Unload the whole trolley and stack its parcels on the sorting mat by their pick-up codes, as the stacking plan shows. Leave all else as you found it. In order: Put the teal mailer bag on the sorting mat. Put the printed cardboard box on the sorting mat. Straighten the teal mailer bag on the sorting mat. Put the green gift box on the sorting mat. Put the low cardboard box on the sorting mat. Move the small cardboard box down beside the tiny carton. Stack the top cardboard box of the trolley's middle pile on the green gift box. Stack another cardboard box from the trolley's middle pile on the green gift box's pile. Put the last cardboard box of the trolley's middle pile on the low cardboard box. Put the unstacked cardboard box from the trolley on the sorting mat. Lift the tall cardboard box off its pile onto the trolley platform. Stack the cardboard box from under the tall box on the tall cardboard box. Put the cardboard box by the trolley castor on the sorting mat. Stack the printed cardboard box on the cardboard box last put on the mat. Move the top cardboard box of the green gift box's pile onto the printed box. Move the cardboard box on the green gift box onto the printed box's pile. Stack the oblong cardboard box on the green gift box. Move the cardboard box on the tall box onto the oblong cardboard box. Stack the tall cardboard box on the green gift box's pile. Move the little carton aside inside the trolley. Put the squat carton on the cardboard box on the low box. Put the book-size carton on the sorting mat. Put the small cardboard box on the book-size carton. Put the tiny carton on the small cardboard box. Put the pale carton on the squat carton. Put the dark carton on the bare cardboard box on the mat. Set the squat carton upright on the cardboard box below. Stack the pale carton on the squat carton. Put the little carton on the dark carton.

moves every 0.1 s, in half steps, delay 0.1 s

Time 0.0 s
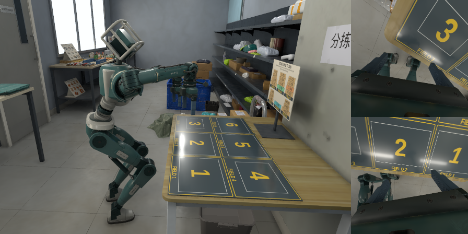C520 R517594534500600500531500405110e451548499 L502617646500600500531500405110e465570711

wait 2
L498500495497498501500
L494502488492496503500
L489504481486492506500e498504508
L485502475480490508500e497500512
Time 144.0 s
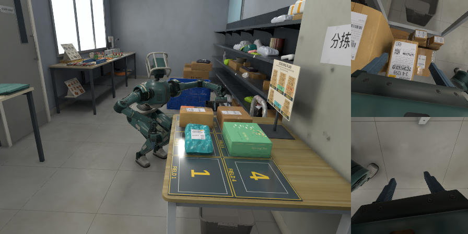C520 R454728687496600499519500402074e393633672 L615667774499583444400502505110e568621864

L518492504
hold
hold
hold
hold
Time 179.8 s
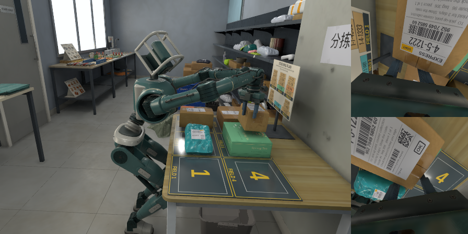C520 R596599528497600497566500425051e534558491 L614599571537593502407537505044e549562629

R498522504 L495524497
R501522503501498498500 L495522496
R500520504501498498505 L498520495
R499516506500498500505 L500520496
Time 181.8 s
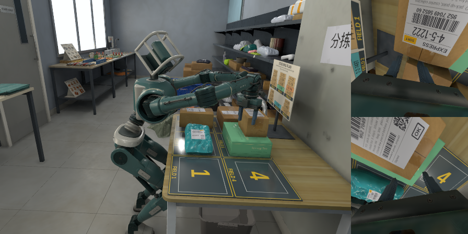C520 R592604525497600497567499425067e532560485 L614604574537593503407537504043e551565634

R500464500e498484508 L454464502e490470526
R500476500e499488506 L438476504e492472536
L431490505e493480539
L429498504
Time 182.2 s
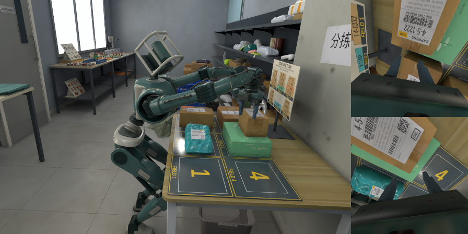C520 R592596525497600497567499425067e531556487 L604597575538593503407538504043e549559639

R500504500 L444502502
L463502502
L482502500
L494500499
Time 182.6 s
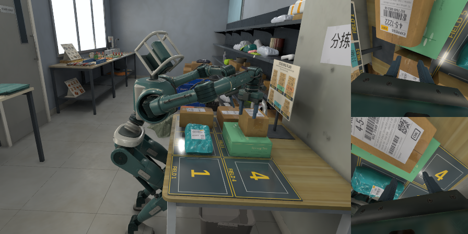C520 R592596525497600497567499425067e532557487 L592597576538593503407538504043e548557645

hold
hold
hold
B497502495
B491506488
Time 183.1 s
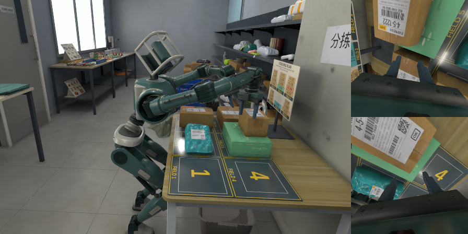C520 R592596525497600497566500425067e532557487 L591597576537593503407537504043e548557645

B484510479
B479513471
B474517463
B468521455
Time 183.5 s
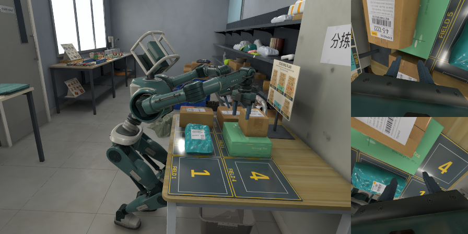C520 R581596520497600497561500421067e520557487 L583597571537593500408537510043e546557644

B463524448
B459528441
B456531435
B452533430
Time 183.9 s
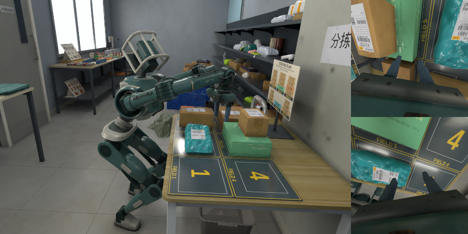C520 R548596513496600498544500410067e479557493 L561597563537593493411537528043e537557641

B449535427
B446537422
B446539421
B445540419
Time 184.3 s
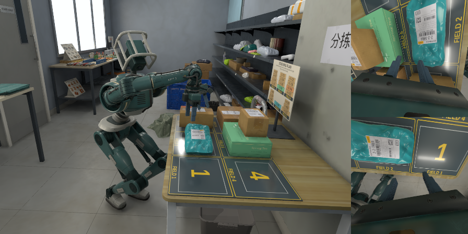C520 R513596513496600498526500403067e447557504 L536597558535593486419537545043e529557640

B444540418
B444539418
B445539420
B447537423
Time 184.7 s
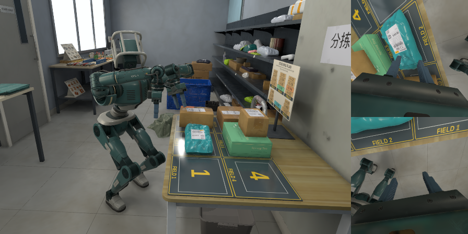C520 R466596524496600500498500400067e396557537 L500597561529593477435537566043e516557642

B449536426
B452534429
B454532433
B458528439
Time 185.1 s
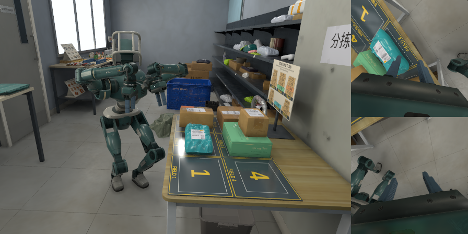C520 R433596541496600501476499403067e367557569 L475597570524593471450537578043e507557645

B462525446
B467522453
B473518461
B478514469
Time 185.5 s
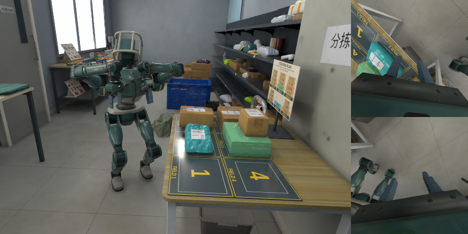C520 R415596555496600501463499407067e355557589 L460596579520593468461537584043e503557648

B484510477
B490506485
B495503493
B496502499
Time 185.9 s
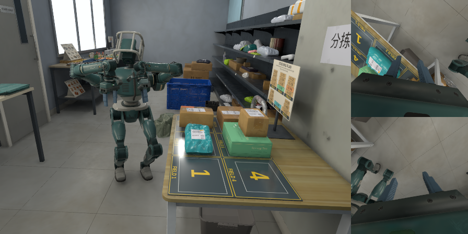C520 R407596562496600501458499409067e348557602 L453597583517593467467537587043e500557650

B491505501
B483510500
B475515500
B468519500
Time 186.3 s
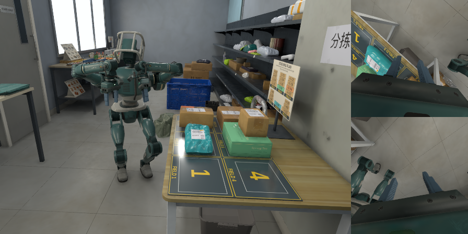C520 R408596569496600502458500409067e349557610 L455597590517593467467537587043e501557658

B463522501
B457525501
B453528500
B449530500
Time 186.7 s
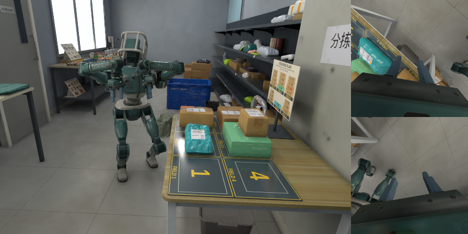C520 R412596590496600501458500409067e353557631 L459597611517593467467537587043e505557679

B445532500
B442534501
B440536501
B441535501
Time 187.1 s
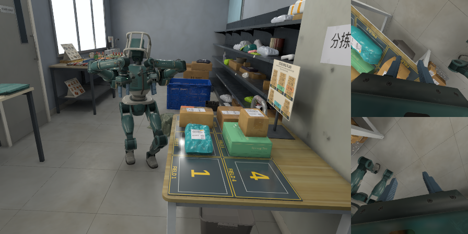C520 R417596616496600501458499409067e357557652 L463597637517593467466537587043e509557700

B441535500
B441535500
B443534501
B445532501
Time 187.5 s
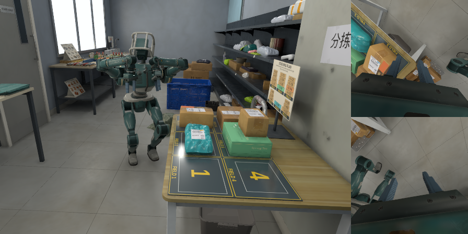C520 R422596645496600501458499409067e362557682 L468597667517593467466537586043e514557730

B449530501
B454528500
B459525500
B464521500
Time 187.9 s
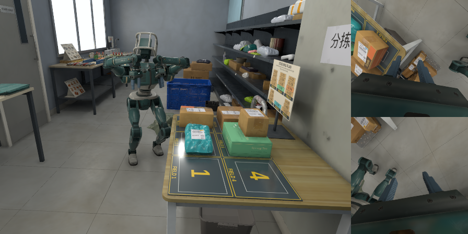C520 R427596673496600501458499409067e368557713 L473597694517593467466537586043e519557762

B470517501
B477513500
B485509500
B492505500
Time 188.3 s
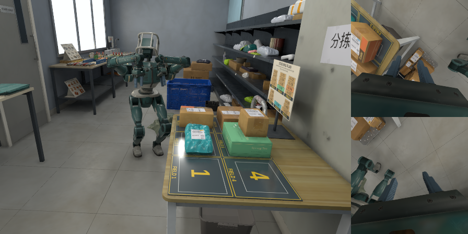C520 R429596685496600501458499409067e370557725 L475596706518593467466537586043e521557774

hold
hold
hold
hold
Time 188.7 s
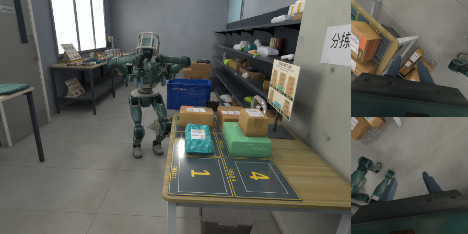C520 R429596685496600501458499409067e370557726 L476597707518593467466537586043e521557774

hold
B500502499
B498508497
B496516494
B495521492
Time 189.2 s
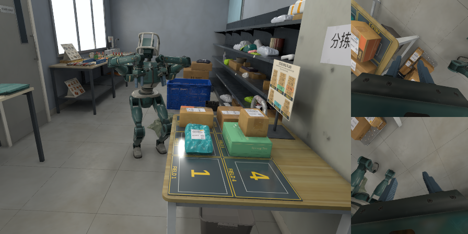C520 R430596687496600502457500410067e372557728 L477597708517593467467537587043e524557775

B495520492
B496514495
B498506499
B500503507
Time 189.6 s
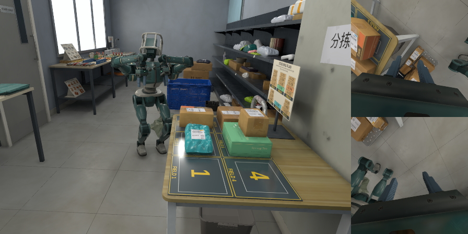C520 R434596691496600501456499410067e375557733 L481597711517593467468537587043e528557777

B501506519
B501512531
B501517542
B500520551
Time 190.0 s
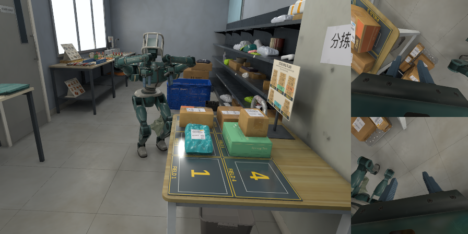C520 R451596693496600501464500407067e389557729 L496597717520593468461537584043e537557787

B500523559
B500527567
B500529571
B500530575
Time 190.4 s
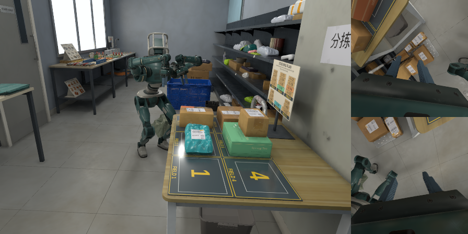C520 R489596702495600500483500401067e421557726 L528597734525593473445537575043e555557812

B499530577
B499530577
B500529574
B500528570
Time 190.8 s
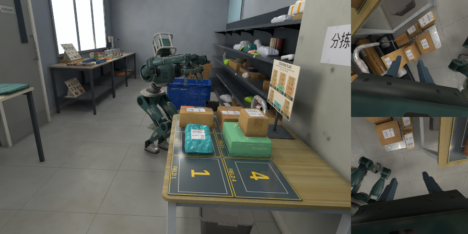C520 R526596720495600499504500400067e450557728 L557597759530593478431537562043e567557836

B500525564
B500522557
B500519548
B500515539
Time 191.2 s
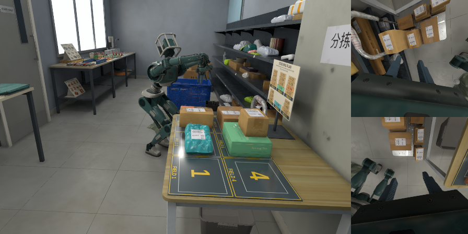C520 R558596744496600498524499403067e486557739 L581597790534593485420537546043e575557871

B501510527
B501506515
hold
B502504497
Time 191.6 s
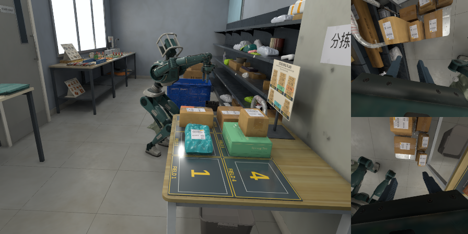C520 R566596752496600498529499404067e494557743 L586597799535593487417537542043e576557879

B506509492
B510515489
B513519486
B516523482
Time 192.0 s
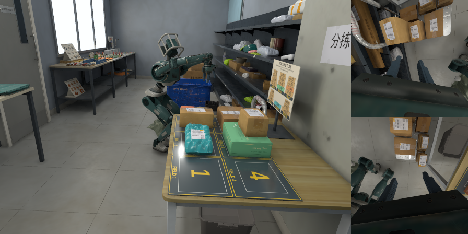C520 R568596752496600498526499403067e497557745 L590597798535593486419537545043e582557879

B519527479
B521531476
B522533474
B523534473
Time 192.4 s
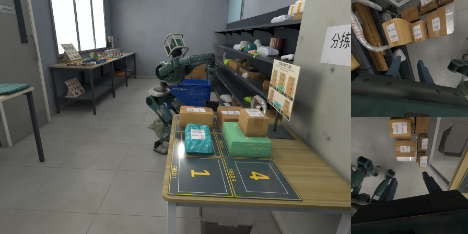C520 R573596753496600499520499402067e501557749 L598597797534593484421537550043e593557879

B525535472
B525535472
B524535472
B523534473
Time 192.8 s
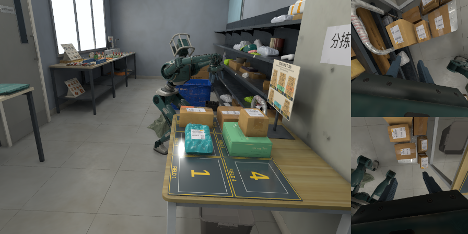C520 R581596753496600499511500401067e510557757 L610597795532593481427537557043e615557876

B522532475
B520528478
B517525480
B514521484
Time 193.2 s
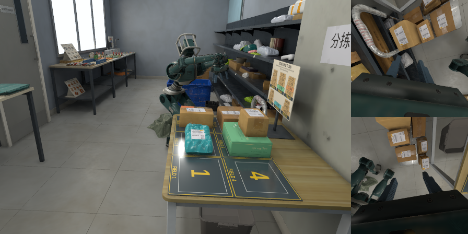C520 R588596752496600499504500400067e516557762 L620597792530593479431537562043e630557873

B512517487
B508512490
B504507494
hold
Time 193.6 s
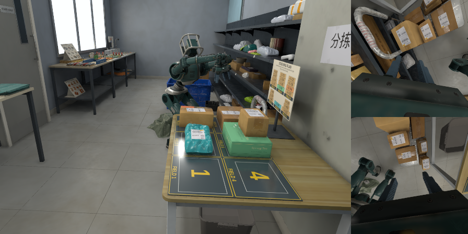C520 R590596752496600499501499400067e519557764 L623597791530593478433537564043e636557872

hold
hold
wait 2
R500502500 L500502500
R500510500e500510500 L500510500e500510500
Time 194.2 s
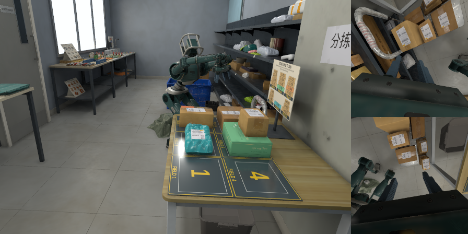C520 R590596752496600499501499400067e519557764 L623597791530593478433537564043e636557872

R500522500e500522500 L500522500e500522500
R500532500e500534500 L500534500e500534500
R500542500e500540500 L500542500e500540500
R500552500e499546497 L500550500e502546501
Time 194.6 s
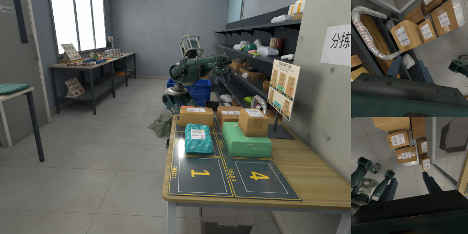C520 R590602752496600499501499400067e519563764 L623603791530593478433537564043e636564872

R500550500e499546497 L500550500e503546499
R500544500e500542500 L500544500e500544500
R500540500e500542500 L500540500e500542500
R500538500e500540500 L500540500e500540500
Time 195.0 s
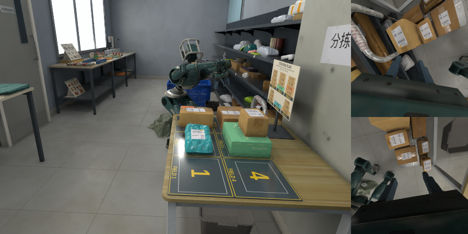C520 R590613752496600499501499400067e519573764 L623613791530593478433537564043e637573872

R500542500e500540500 L500542500e500540500
R500542500e500540500 L500542500e500540500
R500538500e502540501 L500538500e500540500
R500538500e500540500 L500538500e500540500
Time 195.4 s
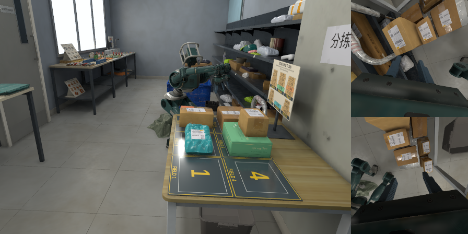C520 R590622752496600499501499400067e519582764 L623622791530593478433537564043e637582872

R500538500e500540500 L500538500e500540500
R500538500e500540500 L500538500e500540500
R500540500e500540500 L500540500e500540500
R500540500e500540500 L500540500e500540500
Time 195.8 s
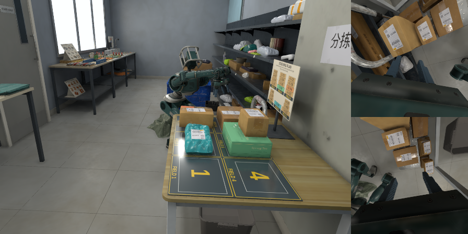C520 R590629752496600499501499400067e519589764 L623630791530593477433537564043e637589872

R500536500e502538501 L500536500e498538499
R500526500e503532504 L500526500e496532500
R500514500e503518504 L500514500e497518501
hold
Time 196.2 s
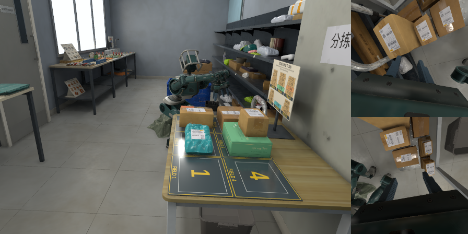C520 R590637752496600499501499400067e519598764 L623638791530593478433537564043e636598872

R500500500
hold
hold
R500504500500500500495 L500502500
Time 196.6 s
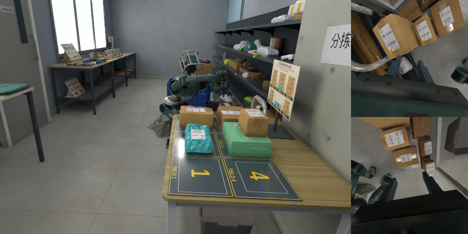C520 R590637752496600499501499400067e519597764 L623638791530593478433537564043e636598872

R501516498500496500500 L499514502500496500500
R504532497500490500500 L500532504500490500500
R506554496500484500500 L498556508500484500500
R507572495500478500500 L497572512500478500500
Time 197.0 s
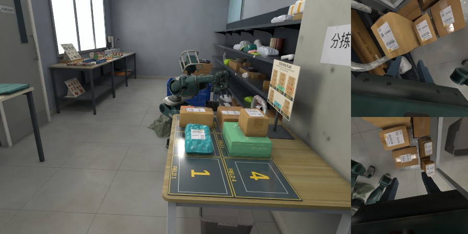C520 R591642752496600499506499400062e519601763 L623642792531593479430537560043e637600871

R509590491500472500500 L498590514500472500500
R511598490500470500500e505540489 L497598516500470500500e505536489
R511602490500468500500e507540490 L497604516500470500500e502538486
R511602492501468498500e509544491 L497602516500470500500e502544483
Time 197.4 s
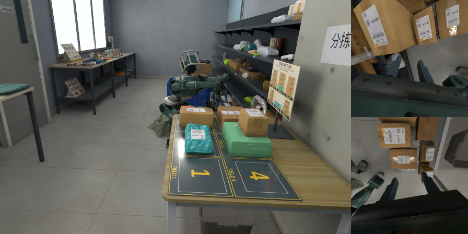C520 R593662750495600498526500404062e520610760 L623662795535593486418537544043e639608869

R511604490501468498500e512546494 L496604518500468500500e500548482
R511602490500470500500 L496604518500468500500
R511600492500470500500 L496600518500470500500
R511600490500468500500 L496600518500470500500
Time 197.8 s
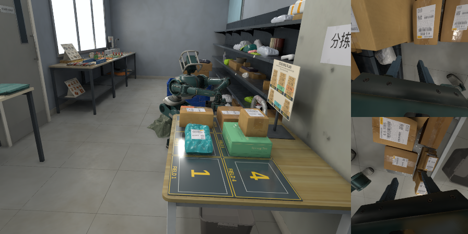C520 R595685748496600498549500413062e523620759 L622685799537593495410537524043e638620865

R511594492500470500500 L497594516500472500500
R510580494501476498500e517538506 L498580513500476500500e488542483
R507558495501484498500e515526505 L497558510500482500500
R504540495498488499500e509516504 L498540508500488500500
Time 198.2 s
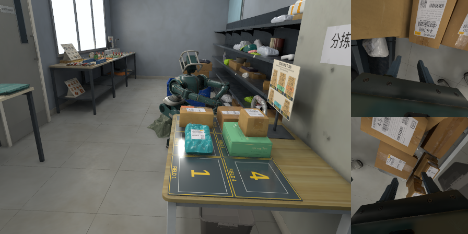C520 R597704746496600498566501425062e528629760 L621704802538593502408538505043e636630862

R503520499 L498520504500494500500
R503504499500498500500
R500500500
hold
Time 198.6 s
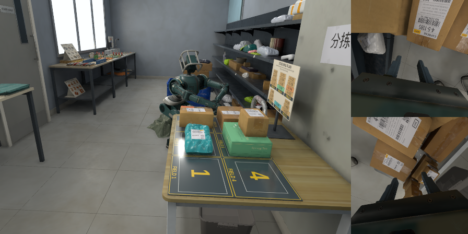C520 R598708746496600497569500427062e528630761 L621708803538593504407538501043e635631862

hold
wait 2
R499498497
hold
R500500500
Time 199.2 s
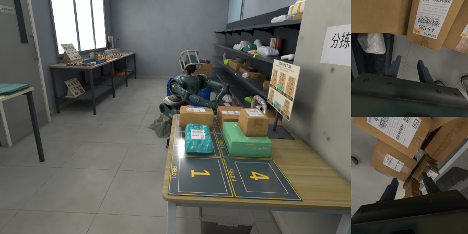C520 R597707746496600497569500427062e528630761 L621707803538593504407538502043e635631862

hold
hold
R506510501 L504512497500498500500
R513522500500498500500 L506524496
R521538499500496500500 L510538494500496500500
